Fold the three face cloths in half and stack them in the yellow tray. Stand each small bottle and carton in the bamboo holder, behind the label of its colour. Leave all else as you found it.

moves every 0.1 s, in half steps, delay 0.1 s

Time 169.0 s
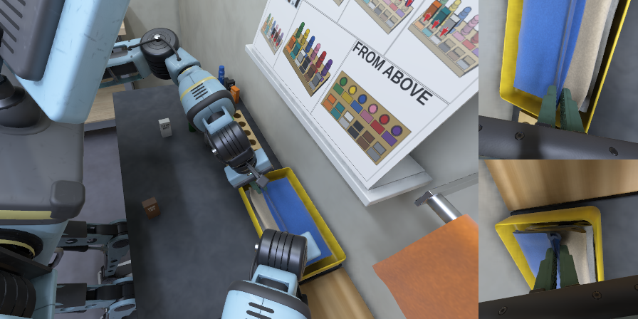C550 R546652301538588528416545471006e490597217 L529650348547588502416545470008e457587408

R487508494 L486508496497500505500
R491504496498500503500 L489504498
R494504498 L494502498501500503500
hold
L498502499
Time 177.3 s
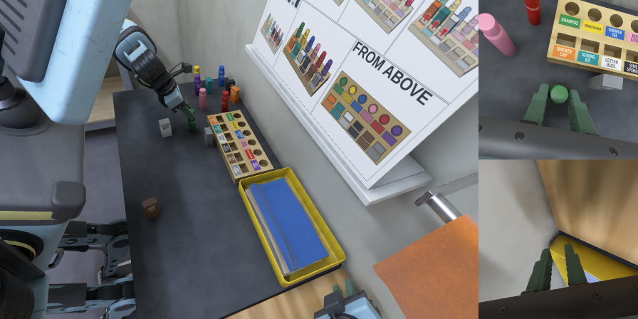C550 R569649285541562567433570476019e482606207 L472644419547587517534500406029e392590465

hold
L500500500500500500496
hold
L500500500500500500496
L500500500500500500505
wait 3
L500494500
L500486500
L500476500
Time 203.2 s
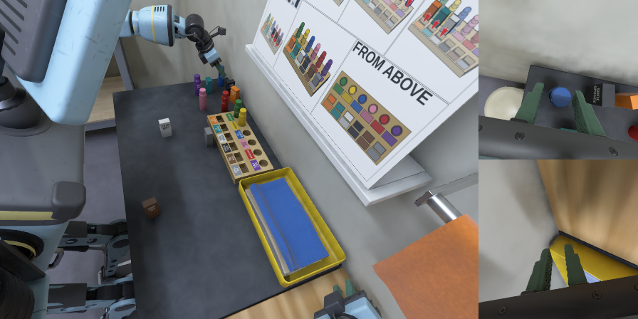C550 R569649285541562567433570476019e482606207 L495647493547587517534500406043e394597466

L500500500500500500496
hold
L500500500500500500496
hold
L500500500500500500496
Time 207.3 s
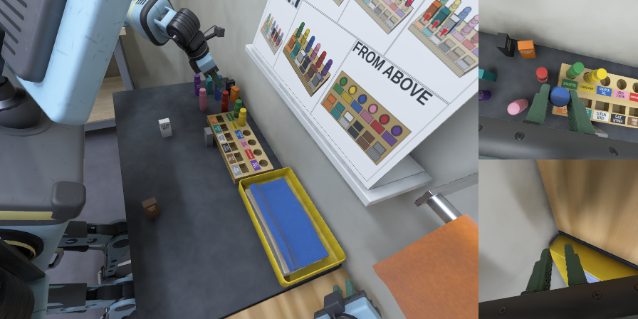C550 R569649285541562567433570476019e482606207 L495625435547587517534501406026e401585462

L527534436
L529528440e552498479
L530524446e552494474
L533518452e551496473
L536514459e549498472
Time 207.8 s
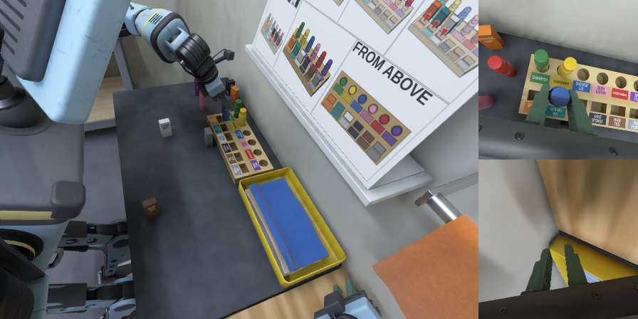C550 R569649285541562567433570476019e482606208 L503633419547587517533500406026e416584456

L537510462
L533508467
L523504475
L514502485
L506502494
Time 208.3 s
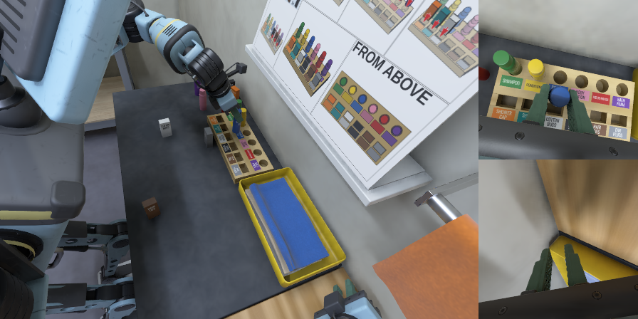C550 R570649285541562567433570476019e482606208 L512636409547587517533500406026e427584449

L501500498
L500500500
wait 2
L503500502
L508500503
L511500502
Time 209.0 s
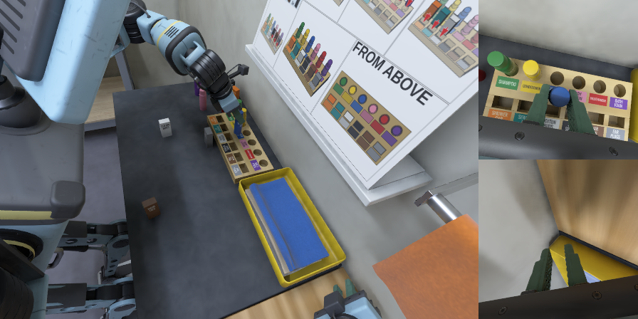C550 R569649285541562567433570476019e482606208 L513636408547587517533500406026e428585449

L511500505
L511502505
L511502502
L511500502
L511500505
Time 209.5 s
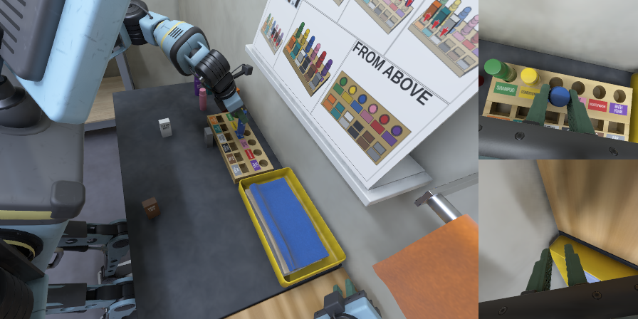C550 R569649285541562567433570476019e482606208 L516637409547587517533500406026e429585448

L511502505
L509502504501498498500
L511502502
L512502503
L511500505
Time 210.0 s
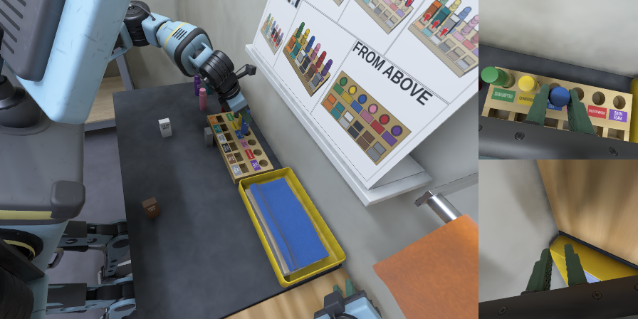C550 R569649285541562567433570476019e482606208 L519637410547587517534501406026e431586447

L509500504
L508504503
L506508502
L503510502
L502510501
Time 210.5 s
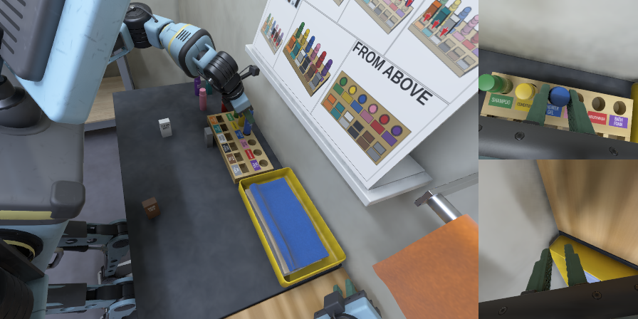C550 R569649285541562567433570476019e482606208 L521638411547587517534500406026e432587446

L500510500
L498510499
L500512500
L500512500
L500510500
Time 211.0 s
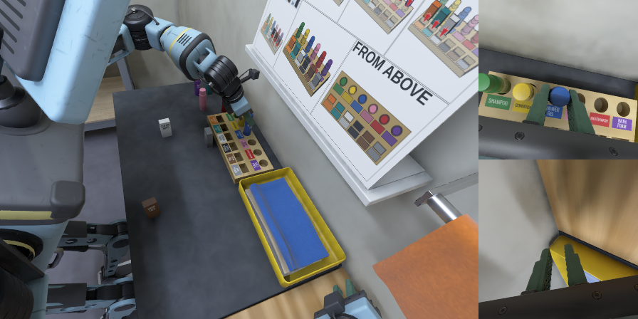C550 R569649285541562567433570476019e482606208 L521641411547586518534501406026e432588446

L500510500e501498498
L500510500
L500508500
L500508500
L499508502
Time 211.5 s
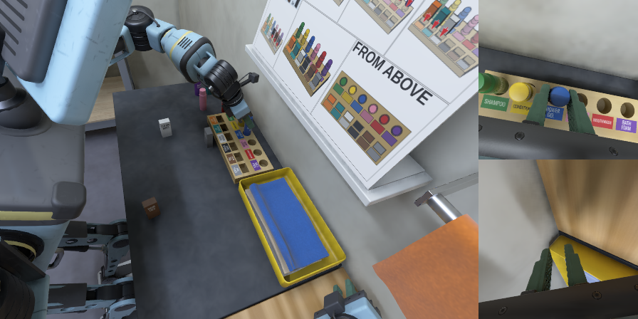C550 R569649285541562567433570476019e482606207 L522644411547586518534501406026e433589446

L500504500
L500504500
hold
L500504500
L500506500
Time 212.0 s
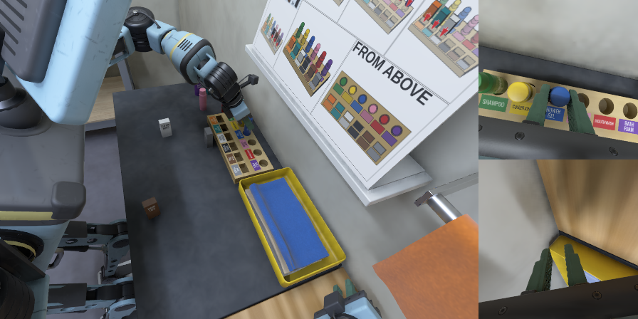C550 R569649285541562567433570476019e482606207 L522645411547586518534501406026e433589446

L500500500
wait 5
L500500500500500500510
L500500500500500500506
hold
hold
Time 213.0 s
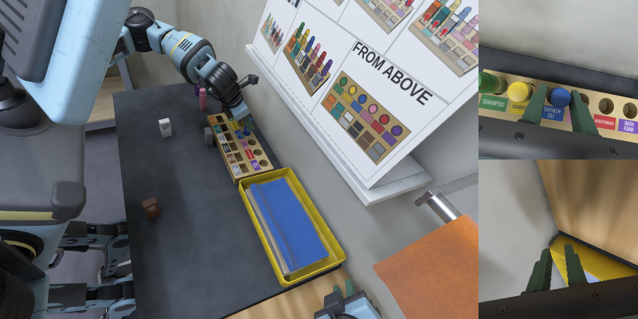C550 R569649285541562567433570476019e482606207 L521645411547586518534501406032e433589446

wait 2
L500496500
L500490500
L498482499
L497476501
L497470501
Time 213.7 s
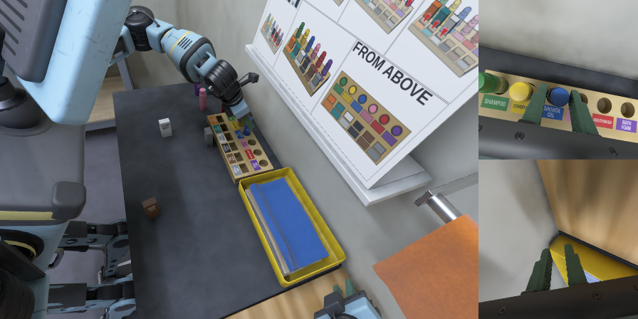C550 R569649285541562567433570476019e482606207 L521643411547586517534501406032e432588446

L498468499
L496466500499502502500
L491464503
L480468513
L469474523
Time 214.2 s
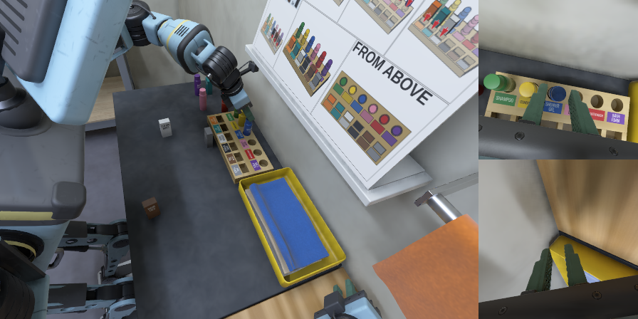C550 R570649285541562567433570476019e482606207 L520634411547587517533500406032e431585447

L457486537
L452494545500500500506e447498535
L449500550e438498536
L448502552
L448502552
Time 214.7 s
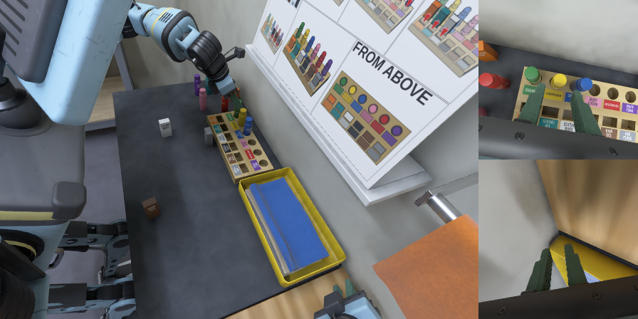C550 R569649285541562567433570476019e482606207 L508630422547587517533500406038e418584455

L448500552
L446500551
L447500549
L449502550
L448502552498500499505
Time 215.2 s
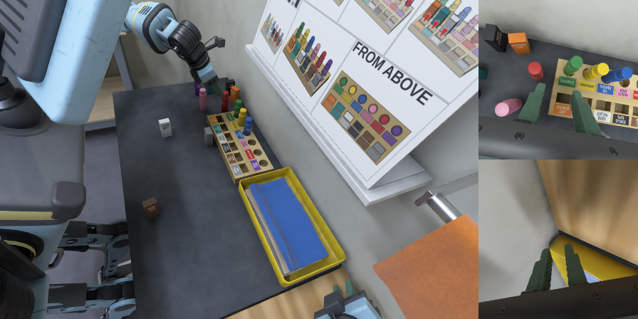C550 R569649285541562567433570476019e482606207 L494630436547587517533500406038e400588463

L450504549
L454506546
L466512535
L476518523
L488518511
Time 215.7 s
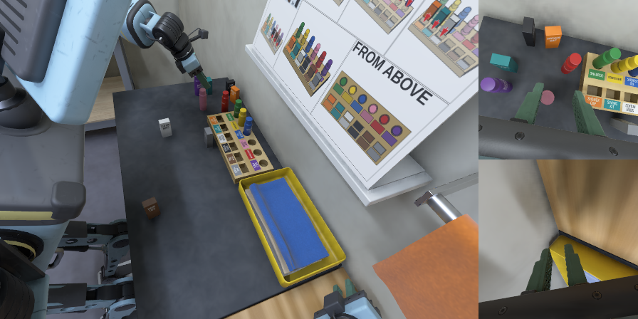C550 R569649285541562567433570476019e482606207 L481632449547587516533500406043e383593467

L495514504
L500508500
Le504492498
hold
hold
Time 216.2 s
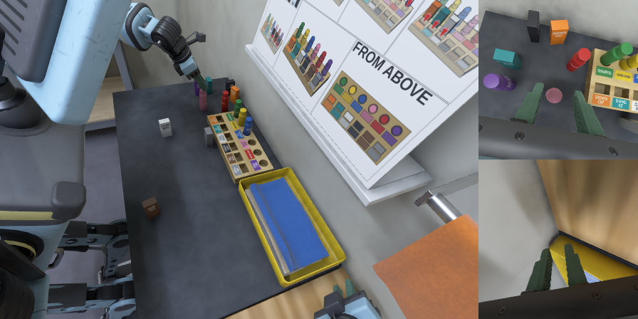C550 R569649285541562567433570476019e482606207 L479635450547587516533500406043e380594467

L499504502
L499510502
L499518502500498500500
L499526502
L499530502
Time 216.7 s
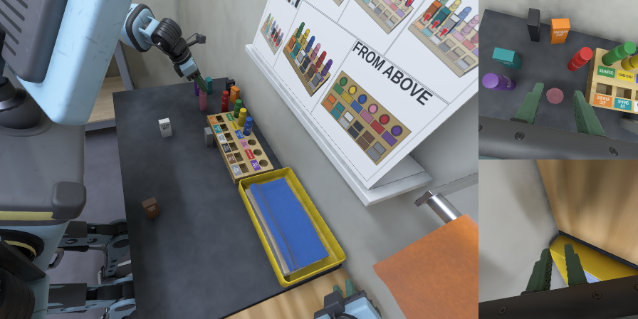C550 R569649285541562567433570476019e482606207 L479637451547587517534500406043e380594467

L498532499
L498532499
L500528500
L500520500
L500512500
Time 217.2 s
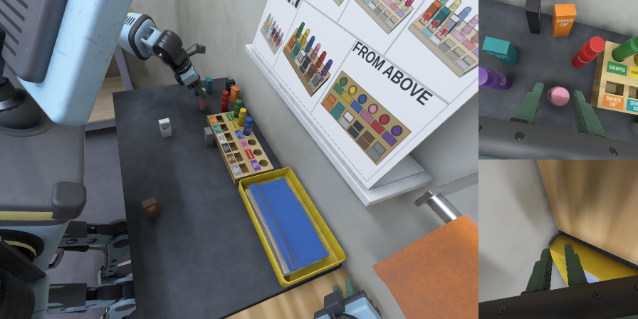C550 R569649285541562567433570476019e482606207 L479646451547587517534500406043e380596467

L500506500
hold
hold
L500500500500500500496
hold
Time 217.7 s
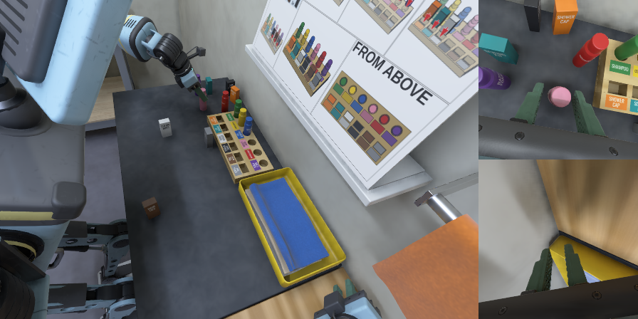C550 R569649285541562567433570476019e482606207 L479647451547587517534500406043e380597467

L500500500500500500496
hold
L500500500500500500496
hold
L500500500500500500496
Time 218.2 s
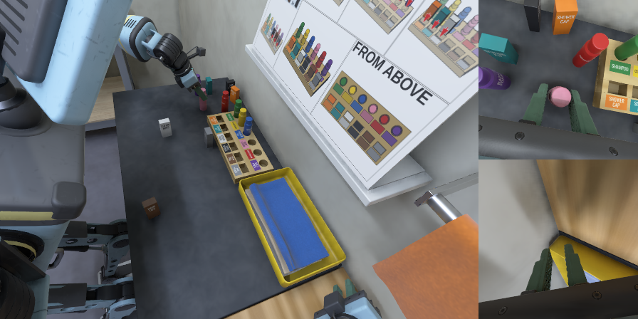C550 R569649285541562567433570476019e482606207 L479647451547587517534500406031e380597467

hold
L500500500500500500496
hold
L500500500500500500496
L500500500500500500505
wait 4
L500494500
L500486500
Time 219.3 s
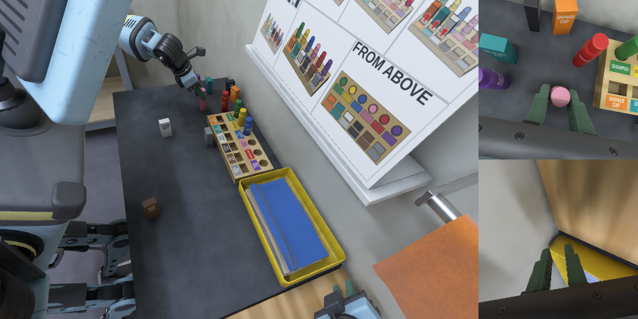C550 R569649285541562567433570476019e482606207 L479647451547587517534500406026e380597467

L500474500
L501464498502500501500
L502458497
L507460493
L513470480e521480497
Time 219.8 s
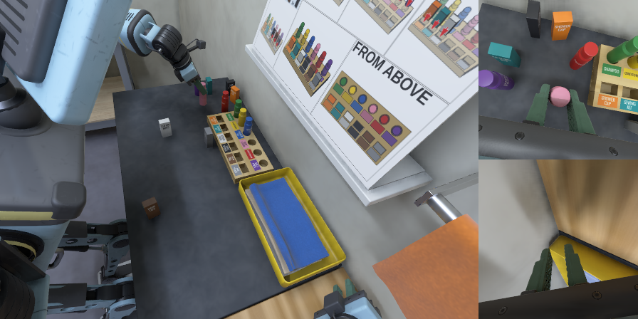C550 R569649285541562567433570476019e482606207 L479639450547587518534501406026e381595467

L523480467
L532492454
L538498444
L540500442
L540502442e562484485
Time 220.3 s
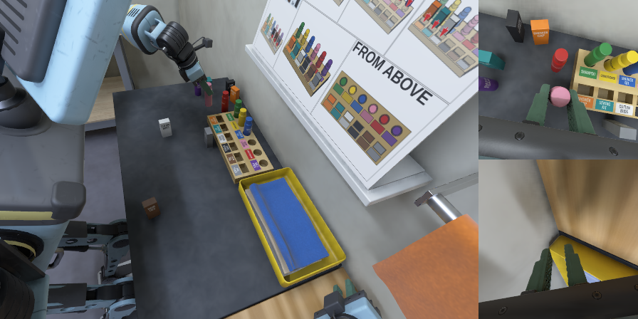C550 R569649285541562567433570476019e482606207 L486635440547587517534501406026e392591465

L541502441500502500500e561482482
L541500441e565484477
L539500439e564486475
L541500441
L540502442
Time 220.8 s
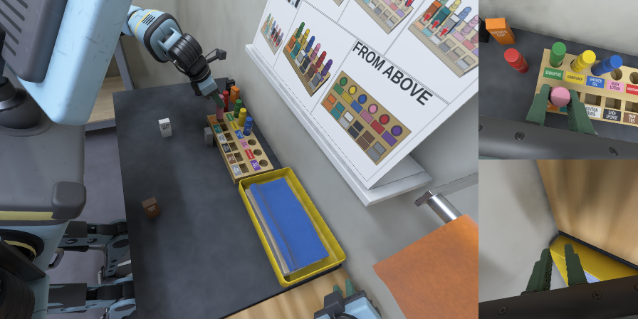C550 R569649285541562567433570476019e482606207 L497635423547587517533501406026e409586460

L540502442
L538500444
L538500448
L536502452e550492463
L534504458e544492464
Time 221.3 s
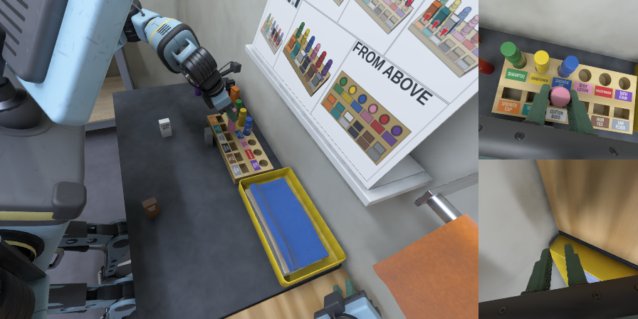C550 R569649285541562567433570476019e482606207 L508635408547587517533500406026e425585451

L531502463
L527504465
L521502475
L513500484
L505500492
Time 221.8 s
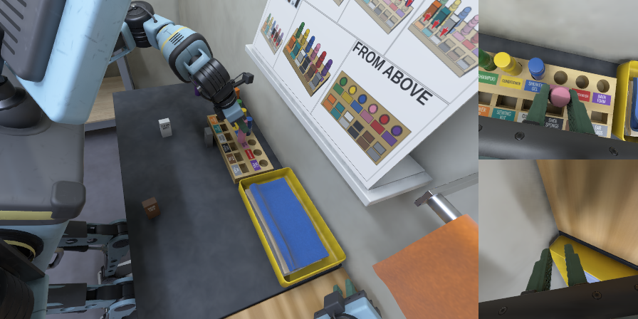C550 R570649285541562567433570476019e482606208 L516636398547587517533500406026e435584443

L501500498
hold
hold
hold
L503500502
L509500504
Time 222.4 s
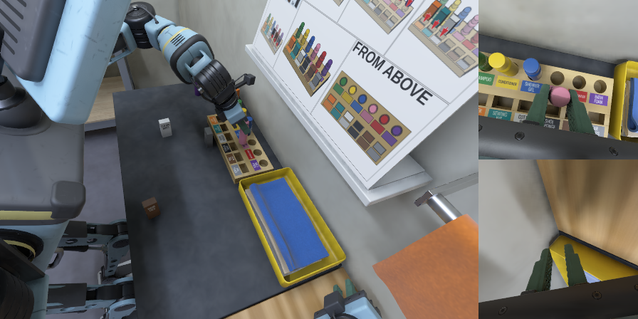C550 R569649285541562567433570476019e482606208 L517636397547587517533500406026e436584442

L512502503
L511502502
L509500504
L509500504
L509500504
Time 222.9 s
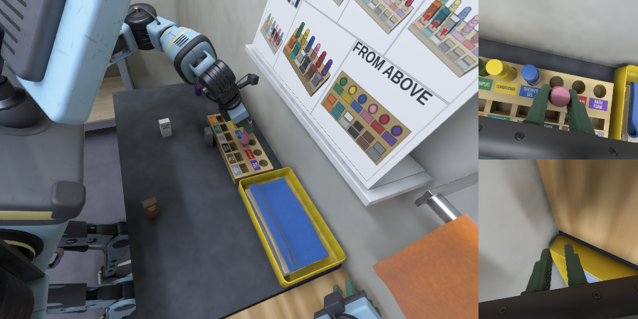C550 R569649285541562567433570476019e482606208 L520637398547587517533500406026e437585441

L512500503
L512500503500498500500
L509500504
L511500505
L511500505501500498500
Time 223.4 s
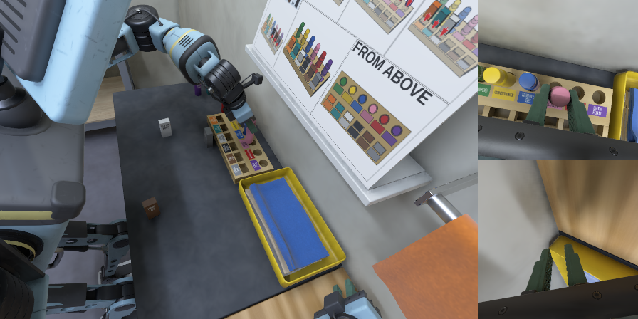C550 R569649285541562567433570476019e482606208 L522637399546587517534500406026e438586440

L509502504
L509504504
L509504504
L506506502
L503510499
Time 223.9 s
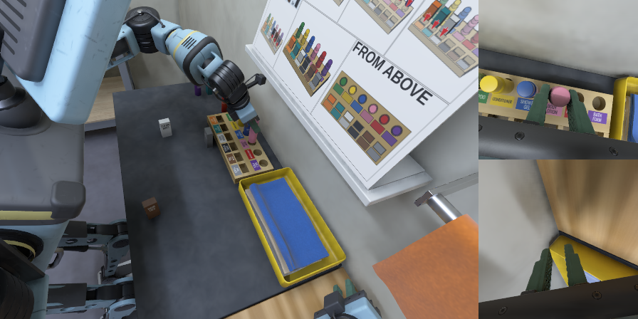C550 R569649285541562567433570476019e482606208 L525638400547587517534501406026e439586439

L500512500
L500510500
L500510500
L500512500
L500510500
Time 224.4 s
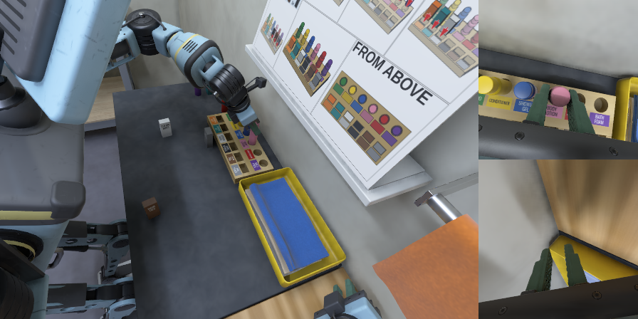C550 R569649285541562567433570476019e482606208 L526640400547587518534501406026e440588439

L500510500
L500510500e501500498
L500510500e500500500
L500508500
L499508502
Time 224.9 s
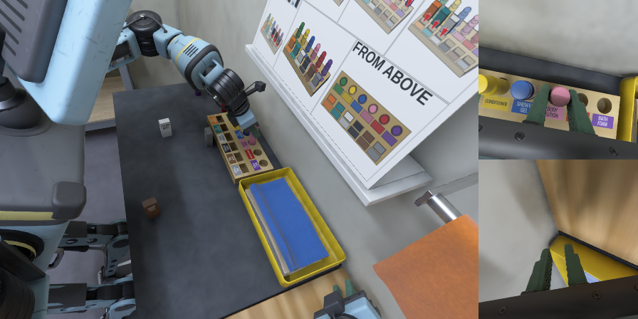C550 R569649285541562567433570476019e482606207 L526643400547587518534501406026e440589439

L499508502
L500506500
hold
L500502500
L500504500
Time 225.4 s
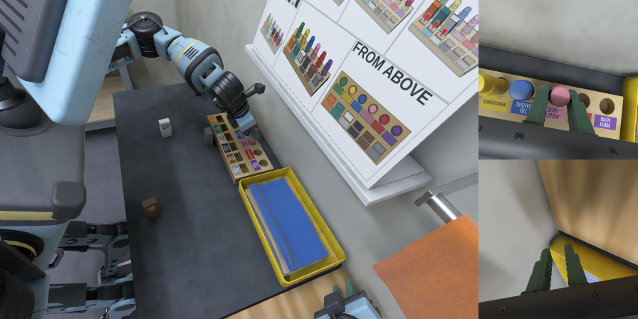C550 R569649285541562567433570476019e482606207 L526645400547586518534501406026e440590439

L500504500
L500506500
L500508500
L500500500
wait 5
L500500500500500500510
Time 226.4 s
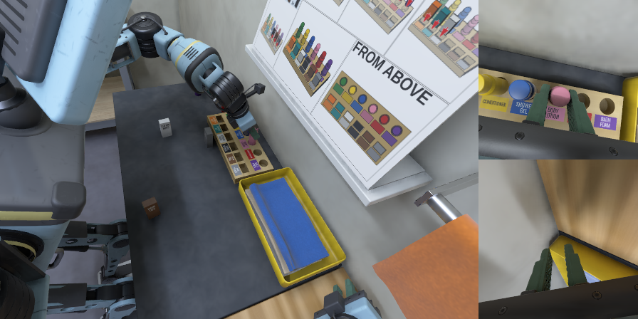C550 R569649285541562567433570476019e482606207 L526645400547586518534501406026e440590439

L500500500500500500506
hold
hold
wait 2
L500496500
L500490500
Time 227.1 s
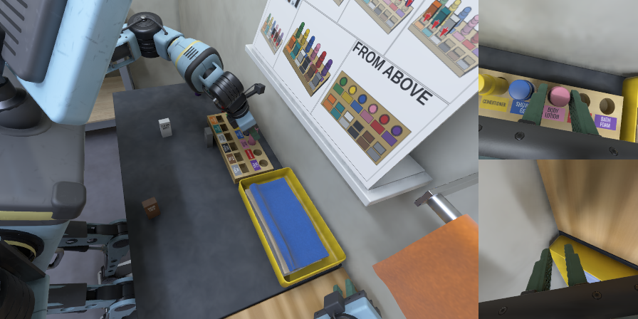C550 R569649285541562567433570476019e482606207 L526645400547586518534501406032e440590439

L498482499
L498476499
L498472499499502502500
L498470499
L497466501
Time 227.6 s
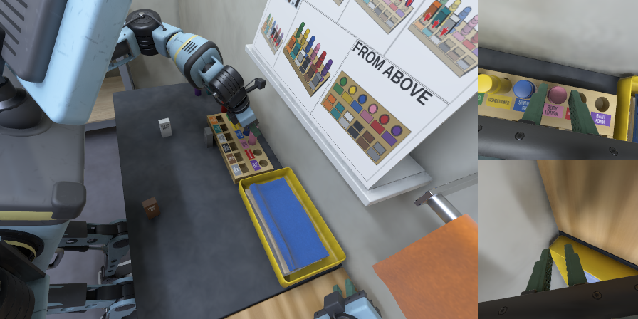C550 R569649285541562567433570476019e482606207 L525640400547587517533500406032e439588439

L492464505
L487468513
L481472526
L475482543
L471492555500500500506
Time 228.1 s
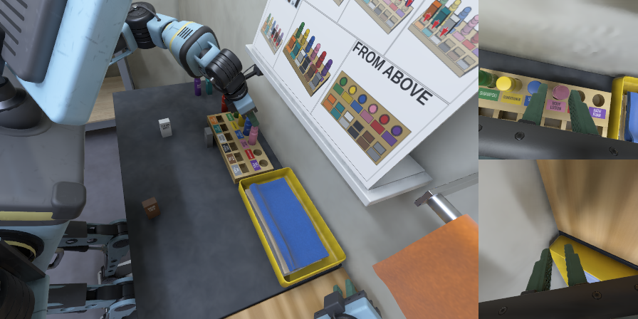C550 R569649285541562567433570476019e482606207 L522631403547587517533500406032e436584442

L470500562e453502539
L471500564e449500539
L469500566e451504535
L471502564e450508534
L469502566
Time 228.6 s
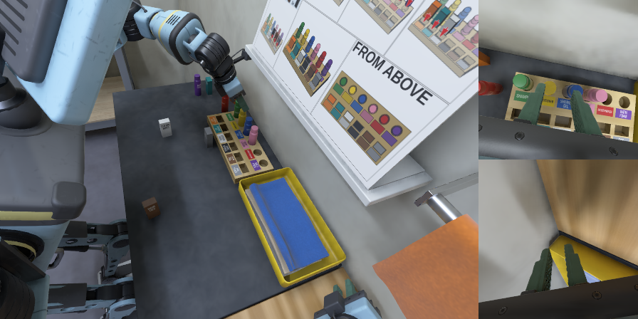C550 R569649285541562567433570476019e482606207 L514630420547587517533500406038e423585452

L469500566
L469500566
L471502564500500500505
L472504563
L475506558
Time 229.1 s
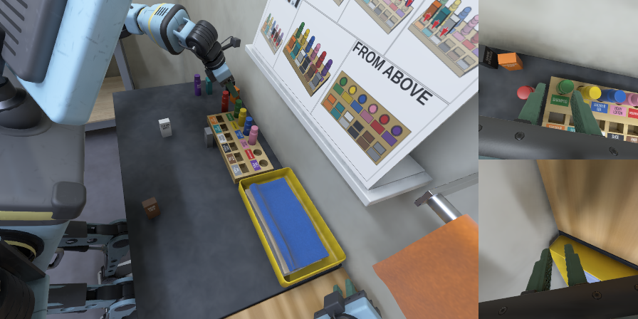C550 R569649285541562567433570476019e482606207 L506630438547587517533500406043e409588460

L481512545e466504512
L488518530
L493516515
L498514503
hold
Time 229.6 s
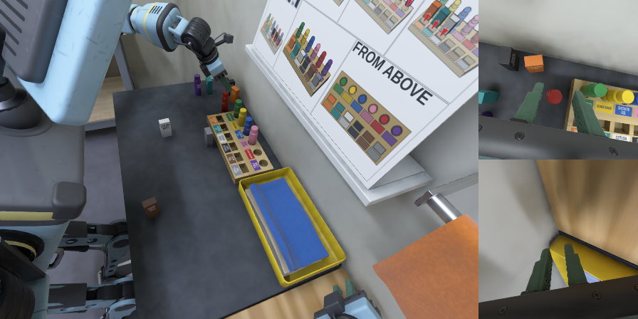C550 R569649285541562567433570476019e482606207 L501634449547587517533500406043e402590463

hold
L500500500
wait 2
L500504500
L500510500
L498518499
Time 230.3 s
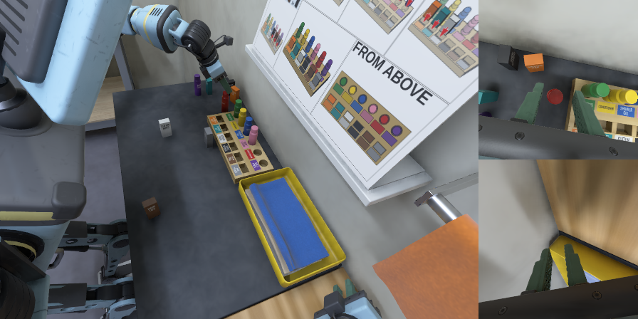C550 R569649285541562567433570476019e482606207 L501635449547587517533501406043e402591463

L498526499498498499500
L500532500
L499532502500500500500
L497530501
L498530499
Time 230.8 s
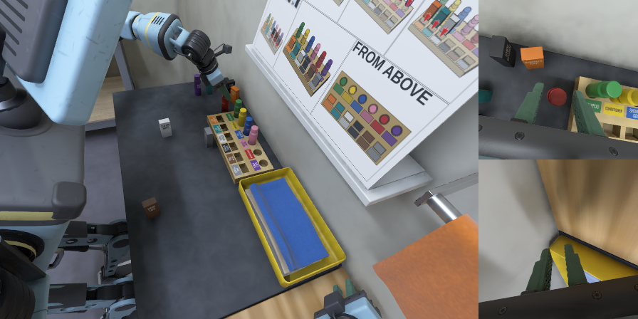C550 R569649285541562567433570476019e482606207 L501643449547587517534500406043e401593463

L500522500
L500514500
L500506500
hold
L500498500500500500496
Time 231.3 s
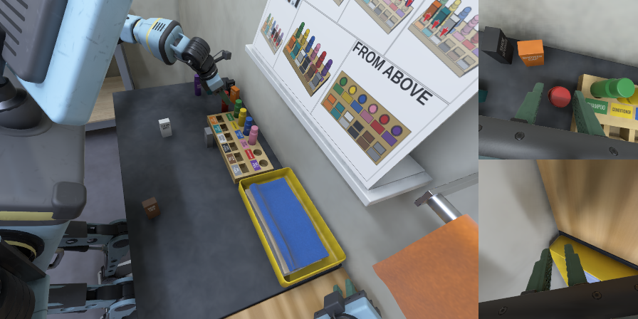C550 R569649285541562567433570476019e482606207 L501647449547587517534500406043e401595464

hold
L500500500500500500496
hold
L500500500500500500496
hold
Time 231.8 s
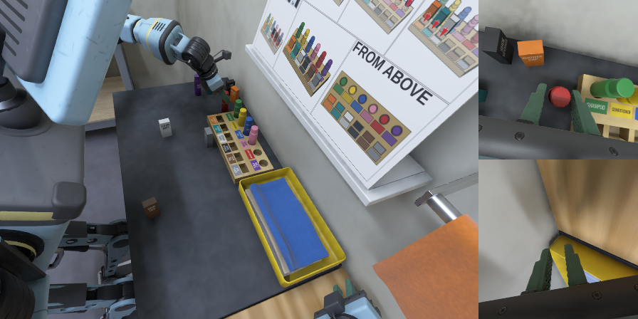C550 R569649285541562567433570476019e482606207 L501647449547587517534500406031e401595464

L500500500500500500496
hold
L500500500500500500496
hold
L500500500500500500496
L500500500500500500505
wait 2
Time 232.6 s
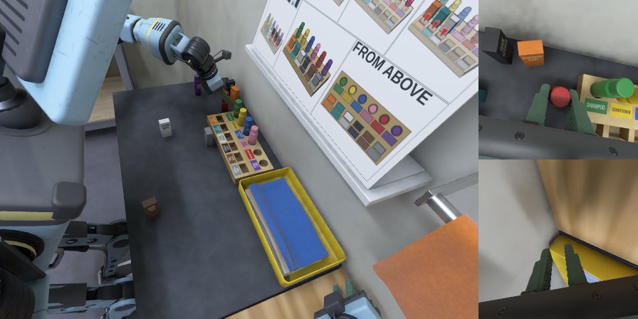C550 R569649285541562567433570476019e482606207 L501647449547587517534500406026e401595464

L500494500
L500486500
L500472500
L500464500
L499458497e499478497
L499458490
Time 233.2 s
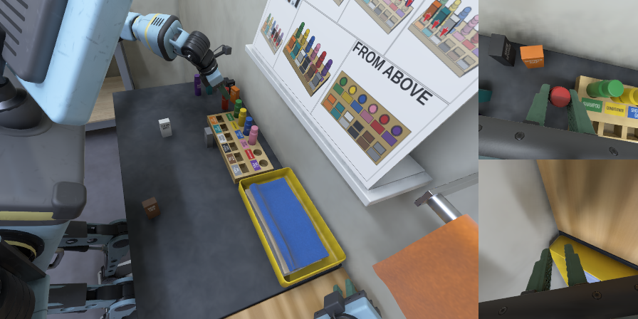C550 R569649285541562567433570476019e482606207 L500642449547587517534500406026e401594464

L493470474
L487482458
L491490444
L497496434
L509500430
